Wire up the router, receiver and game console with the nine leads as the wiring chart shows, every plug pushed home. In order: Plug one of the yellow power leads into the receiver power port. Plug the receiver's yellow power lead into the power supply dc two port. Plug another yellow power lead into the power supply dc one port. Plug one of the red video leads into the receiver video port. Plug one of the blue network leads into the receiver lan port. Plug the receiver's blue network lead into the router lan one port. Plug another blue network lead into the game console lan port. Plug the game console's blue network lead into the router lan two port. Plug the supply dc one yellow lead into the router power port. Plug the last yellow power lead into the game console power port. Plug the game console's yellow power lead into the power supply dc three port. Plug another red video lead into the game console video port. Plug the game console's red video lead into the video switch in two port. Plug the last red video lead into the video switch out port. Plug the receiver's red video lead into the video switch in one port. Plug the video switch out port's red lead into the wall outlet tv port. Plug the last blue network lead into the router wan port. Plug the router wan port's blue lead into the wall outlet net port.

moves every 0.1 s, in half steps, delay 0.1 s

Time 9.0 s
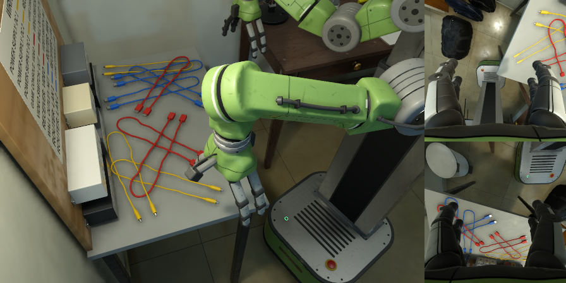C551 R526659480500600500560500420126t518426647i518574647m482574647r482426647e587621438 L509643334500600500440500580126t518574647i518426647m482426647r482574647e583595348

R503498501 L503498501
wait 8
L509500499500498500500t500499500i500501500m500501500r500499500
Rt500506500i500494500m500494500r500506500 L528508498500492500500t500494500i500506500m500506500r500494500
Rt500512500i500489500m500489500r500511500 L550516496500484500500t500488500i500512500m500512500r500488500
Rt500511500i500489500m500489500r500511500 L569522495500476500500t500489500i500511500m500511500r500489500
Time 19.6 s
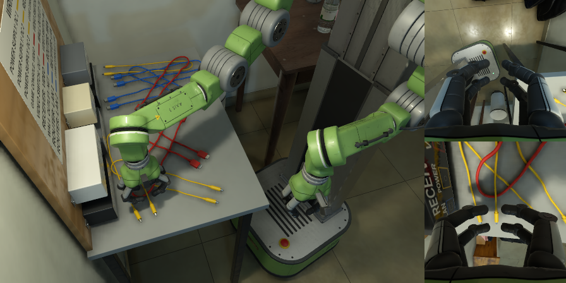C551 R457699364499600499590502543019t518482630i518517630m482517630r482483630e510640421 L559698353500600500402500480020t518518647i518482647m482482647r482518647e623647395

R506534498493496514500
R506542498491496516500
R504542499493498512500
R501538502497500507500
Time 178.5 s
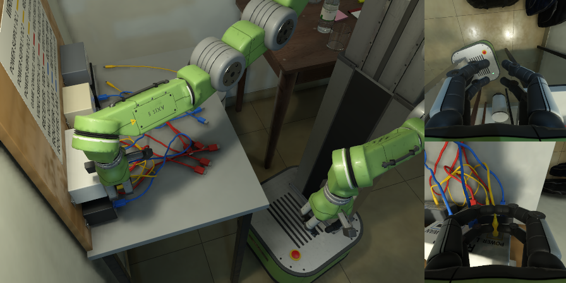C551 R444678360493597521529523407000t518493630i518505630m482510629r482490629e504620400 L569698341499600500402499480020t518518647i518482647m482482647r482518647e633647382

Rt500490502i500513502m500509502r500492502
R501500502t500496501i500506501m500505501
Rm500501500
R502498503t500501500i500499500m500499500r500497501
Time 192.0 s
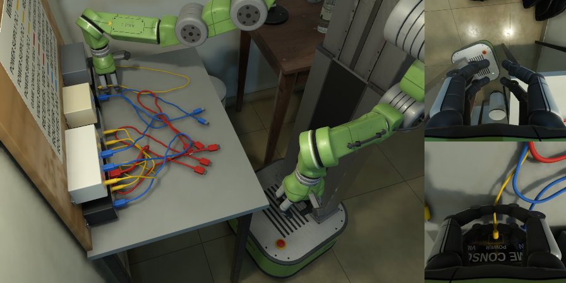C551 R411706477500600500528500404000t518494631i518506632m482510629r482490630e487638469 L555698353499600500402500480020t518518647i518482647m482482647r482518647e619647394

R485496496
R481496493
R478494493
R481496493
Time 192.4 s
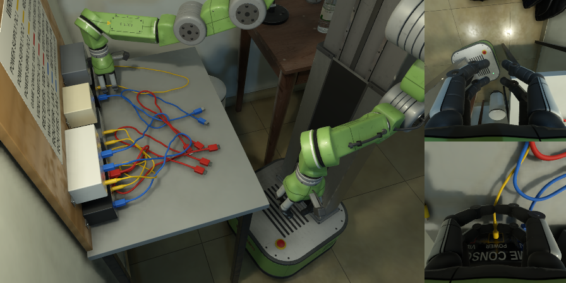C551 R410705476500600500528500404000t518493631i518506632m482509629r482490630e486637469 L555698353499600500402499480020t518518647i518482647m482482647r482518647e619647394

R489496495
R493496497
R497498499
R502498499
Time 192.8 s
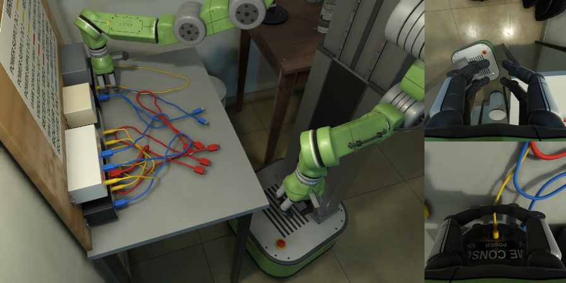C551 R410705476500600500528500404000t518493631i518506632m482509629r482490629e486637468 L555698353499600500402499480020t518518647i518482647m482482647r482518647e619647394

hold
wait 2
Rt500523479i500466465m500468472r500532472
Rt500511489i500481482m500481486r500519486
Rt500495498i500503496m500500498r500500498
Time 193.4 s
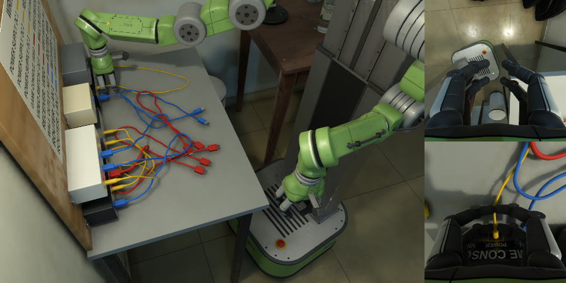C551 R410705476500600500528500404000t518493631i518506632m482509629r482490630e486637468 L555698353500600500402500480020t518518647i518482647m482482647r482518647e619647394

Rt500489500i500512499m500508501r500493501
Rt500489501i500513500m500509501r500492501
Rm500509502r500492502
R503498501t500498501i500504501m500503501r500497501
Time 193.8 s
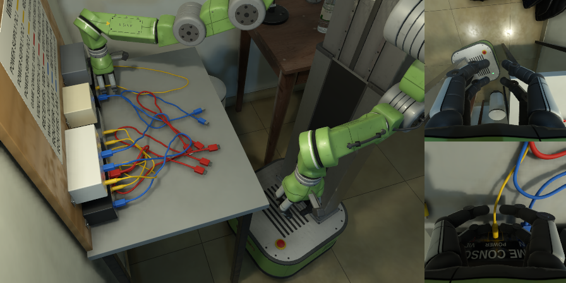C551 R410705476500600500528500404018t518483630i518516630m482516630r482484630e486637468 L555698353500600500402500480020t518518647i518482647m482482647r482518647e619647394

Rm500502501
R504494499t500501500i500499500r500501500
R507486500
R517474503
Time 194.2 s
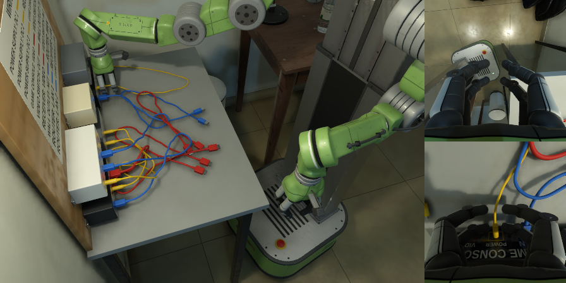C551 R410704476500600500528500404020t518482631i518518631m482518631r482482631e487637468 L555698353500600500402500480020t518518647i518482647m482482647r482518647e619647394

R531464511m500499500
R537464526500504500500
R530472549500508500500
R511482574500514500500
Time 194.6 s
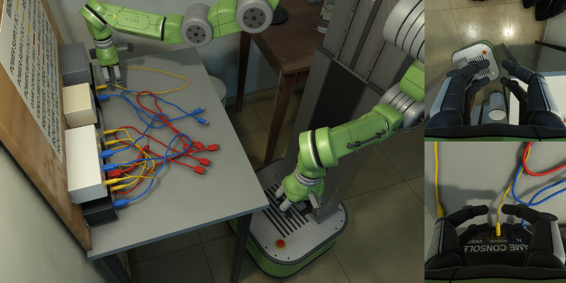C551 R416698482499600500525500403019t518482631i518518631m482517631r482482631e493639471 L555698353500600500402500480020t518518647i518482647m482482647r482518647e619647394

R485494596500520500500
R470506604500522500500
R467514599502520499500
R474518580502516499500
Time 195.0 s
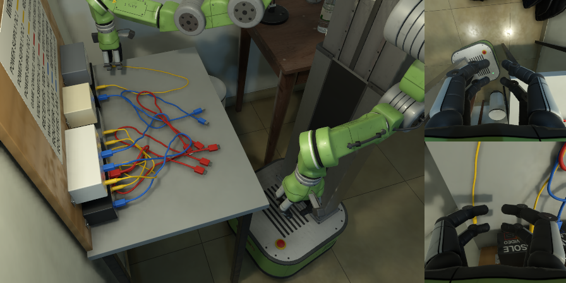C551 R411699503500600500511500401019t518482631i518518631m482517631r482482631e485633481 L555698353500600500402500480020t518518647i518482647m482482647r482518647e619647394

R484520552501510502500
R494514523
R500506507
hold
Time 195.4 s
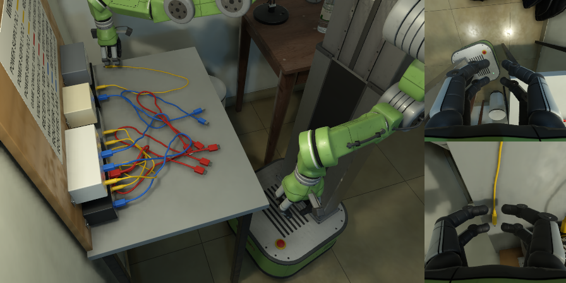C551 R408702511500600500506500400019t518482631i518518631m482517631r482482631e481629485 L555698353500600500402500480020t518518647i518482647m482482647r482518647e619647394

R502498499
hold
hold
R502506499
R502514499500502500500
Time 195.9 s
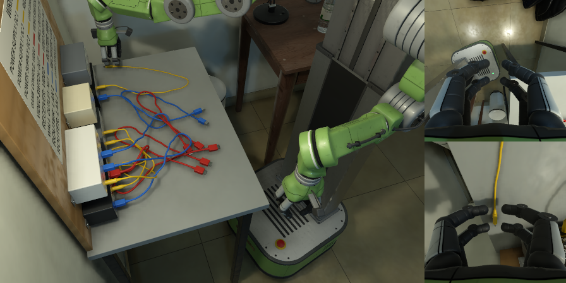C551 R408702511500600500506500400019t518482631i518518631m482517631r482482631e481629485 L555698353500600500402500480020t518518647i518482647m482482647r482518647e619647394

R503524498
R503530501500502500500
R503530501
R502526499
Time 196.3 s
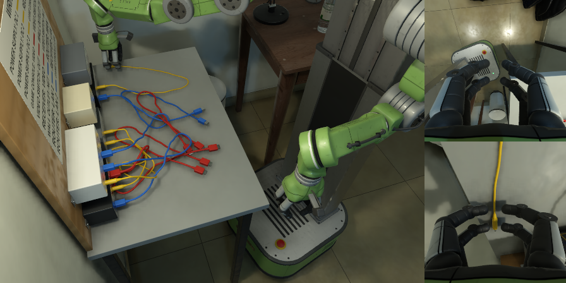C551 R408708511500600500505500400019t518482631i518518631m482517631r482482631e480629485 L555698353500600500402500480020t518518647i518482647m482482647r482518647e619647394

R502518499
R502508499
R504504499
R504504499
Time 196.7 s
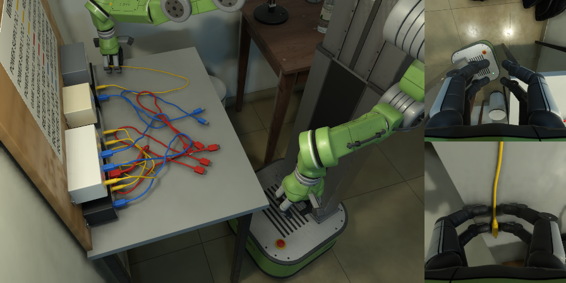C551 R408712511500600500505500400019t518482630i518518630m482517630r482482630e478629486 L555698353500600500402500480020t518518647i518482647m482482647r482518647e619647394

hold
Rm500501500
Rt500502500i500498500m500498500r500503500
Rt500504500i500495500m500495500r500505500
Rt500504500
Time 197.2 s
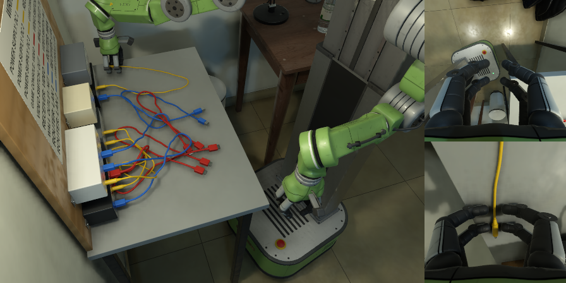C551 R408712511500600500505500400017t518483630i518517630m482517630r482484630e478629486 L555698353500600500402500480020t518518647i518482647m482482647r482518647e619647394

Rt500504501i500496501m500496501r500504501
Ri500496501m500496501r500504501
Rt500503500i500496500m500495500r500505500
Rt500504500i500495500m500501500r500499500
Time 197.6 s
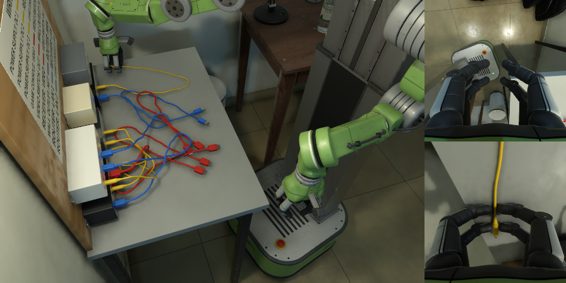C551 R408712511500600500505500400007t518488631i518511631m482512631r482488631e478629486 L555698353500600500402500480020t518518647i518482647m482482647r482518647e619647394

Rt500504500i500495500m500501500r500499500
Rt500504500i500495500
Rt500504500i500495500
Rt500504500i500495500
Rt500504497i500493496m500493496r500507496
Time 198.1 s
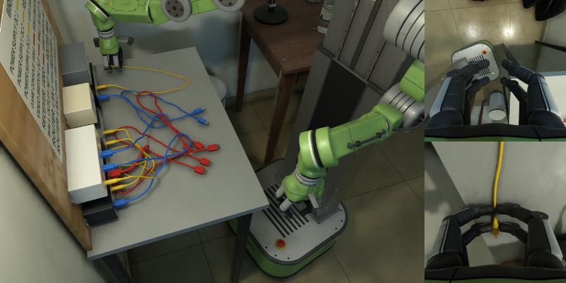C551 R408712511500600500505500400000t518492631i518508631m482513631r482487631e478628486 L555698353500600500402500480020t518518647i518482647m482482647r482518647e619647394

Rt500514489i500478483m500478485r500522485
Rt500522480i500468469m500468472r500532472
R504502499t500524478i500466465m500467468r500534468
R504494499i500466466m500467469r500533469
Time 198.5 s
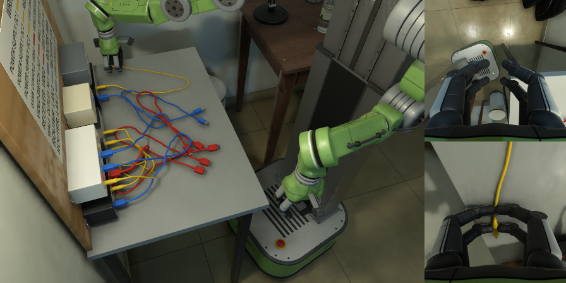C551 R408712511500600500505500400000t517494629i518506629m482509629r482490629e478629486 L555698353500600500402500480020t518518647i518482647m482482647r482518647e619647394

R504480499t501521482i500469469m500467470r500533470
R503460501i500469470
R503446501
R502448499i500468468
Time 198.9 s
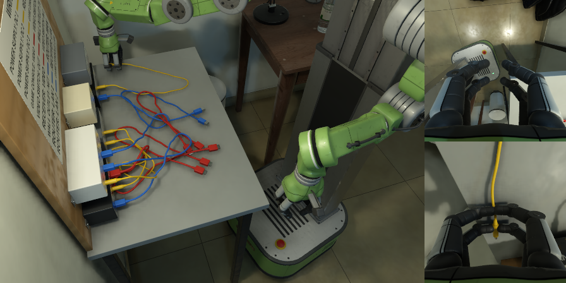C551 R408708511500600500505500400000t517494629i518504629m482510628r482490628e480630485 L555698353500600500402500480020t518518647i518482647m482482647r482518647e619647394

R503462498t501522480i500468467
R503480498
R503492501
Ri500467467
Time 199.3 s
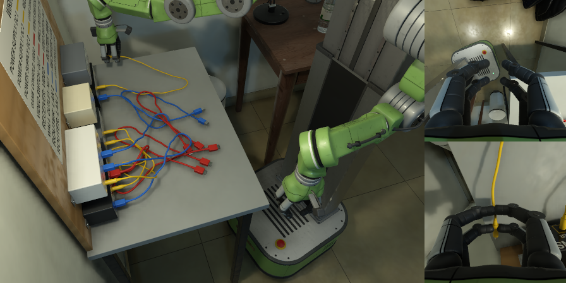C551 R408700511500600500505500400000t517495629i518505629m482510628r482490628e481629485 L555698353500600500402500480020t518518647i518482647m482482647r482518647e619647394

Rt501522480
hold
hold
R505482489t501523479i500467466m500466470
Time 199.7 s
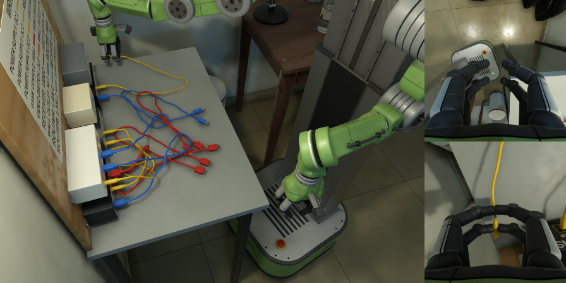C551 R408700511500600500505500400000t518495629i518505630m482510628r482490628e481629485 L555698353500600500402500480020t518518647i518482647m482482647r482518647e619647394

R509466477498498501500r500534470
R519456453497494499500
R528456426494492499500i500466465m500466469
R535470400492490498500r500534469
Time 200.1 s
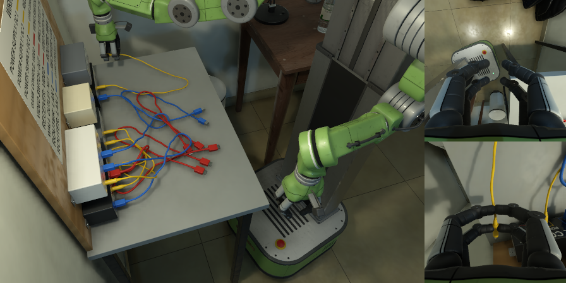C551 R412692501500600498508498400000t518495630i518505630m482510629r482491629e486632480 L555698353500600500402500480020t518518647i518482647m482482647r482518647e619647394

R541486384492488498500
R543496377492486498500
R544500375491486497500
R544502375491486497500
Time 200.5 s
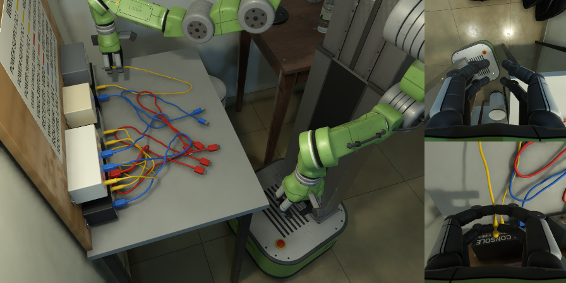C551 R420690475501600492518492402000t518495630i518505630m482510629r482491629e495639469 L555698353500600500402500480020t518518647i518482647m482482647r482518647e619647394

R542500376491486497500
R543504377491488497500i500466464
R540514382492488496500
R532536400493490497500
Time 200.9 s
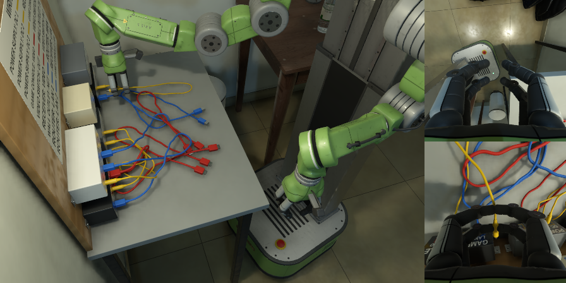C551 R428691452503599488526487404000t518495630i518505630m482510629r482491629e501642463 L555698353500600500402500480020t518518647i518482647m482482647r482518647e619647393

R520554422
R502560448497498499500
R483550471
R478532486
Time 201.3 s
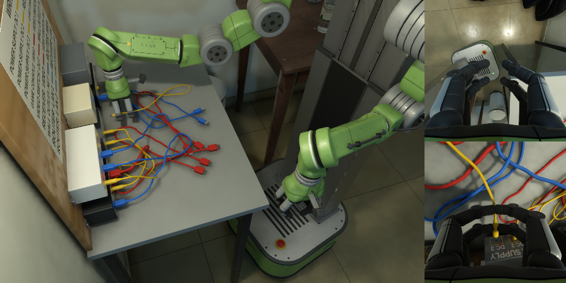C551 R430702437505599486529485406000t518495630i518505630m482510629r482491629e504647457 L555698353500600500402500480020t518518647i518482647m482482647r482518647e619647394

R483516492
R491504497
hold
hold
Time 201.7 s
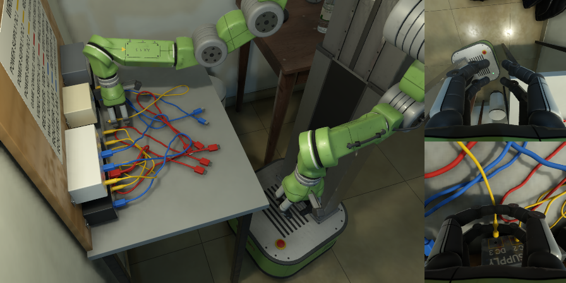C551 R427706435505599485529485406000t518495630i518505630m482510629r482491629e500647456 L555698353500600500402500480020t518518647i518482647m482482647r482518647e619647394

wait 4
R501498502
hold
hold
hold
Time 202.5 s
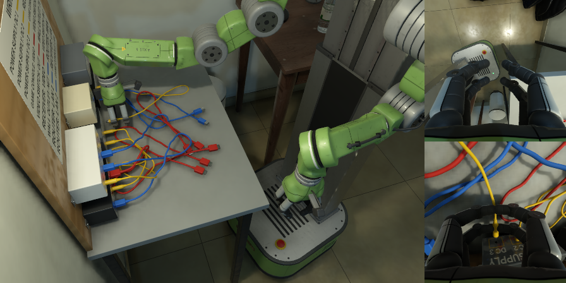C551 R427706436505599485529485406000t518495630i518505630m482510629r482491629e500647456 L555698353500600500402500480020t518518647i518482647m482482647r482518647e619647394

R499500498
R496500498
R493498497498502501500
R491496497
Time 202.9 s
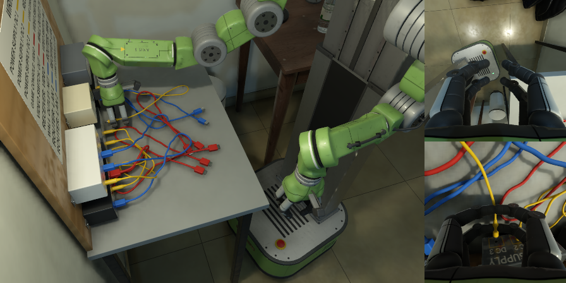C551 R426706435505599485529485406000t518495630i518505630m482510629r482491629e499646456 L555698353500600500402500480020t518518647i518482647m482482647r482518647e619647394

R488498496500502500500
R488498496
R491498497
R492498498
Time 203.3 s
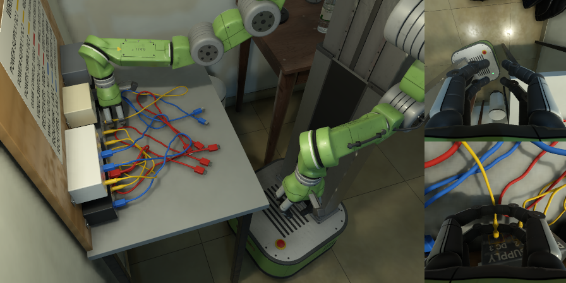C551 R424706435505599485528484405000t518495630i518505630m482510629r482491629e497645456 L555698353499600500402499480020t518518647i518482647m482482647r482518647e619647394

R492498498
hold
hold
hold
R492498498
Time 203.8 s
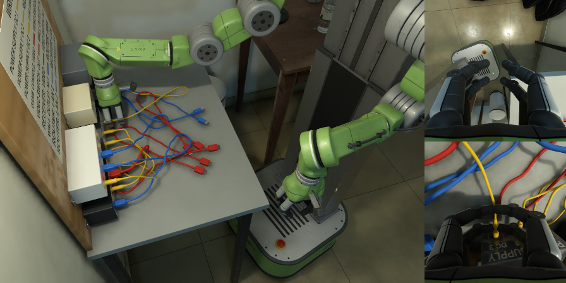C551 R423706434504599485528484405000t518495630i518505630m482510629r482491629e496645455 L555698353499600500402499480020t518518647i518482647m482482647r482518647e619647394

R489498498
R482498495
R477498494
R477496494
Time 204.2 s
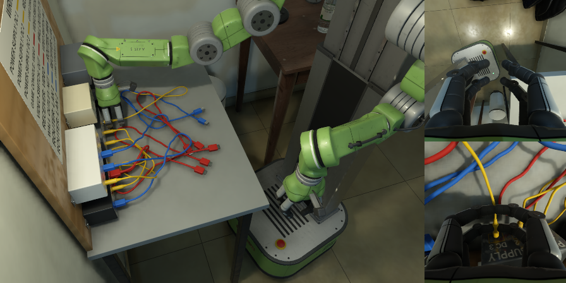C551 R423706434505599485527484405000t518495630i518505630m482510629r482491629e495645455 L555698353499600500402499480020t518518647i518482647m482482647r482518647e619647394

R482500495
R486500497
R492498498
R494500499
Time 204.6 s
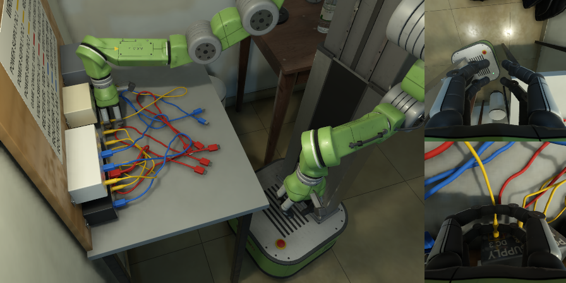C551 R422706434504599485528484405000t518495630i518505630m482510629r482491629e494644455 L556698353499600500402499480020t518518647i518482647m482482647r482518647e619647394

R497500499
R500500500
hold
R497500499
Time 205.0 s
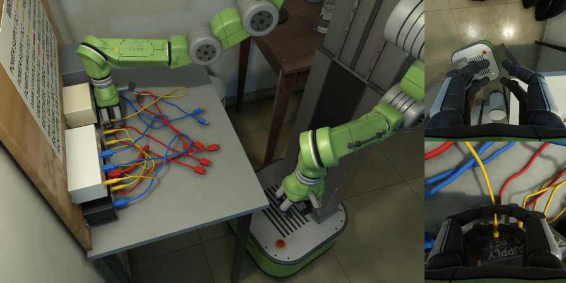C551 R422706434504599485528484405000t518495630i518505630m482510629r482491629e495645455 L555698353499600500402500480020t518518647i518482647m482482647r482518647e619647394

hold
Ri500466465m500466470
Rt500516486i500474476m500473480r500527480
Rt500501495i500493492m500491494r500509494
Rt500490501i500510500m500505501r500494501e500484500
Rt500489501i500512501m500508502r500492502
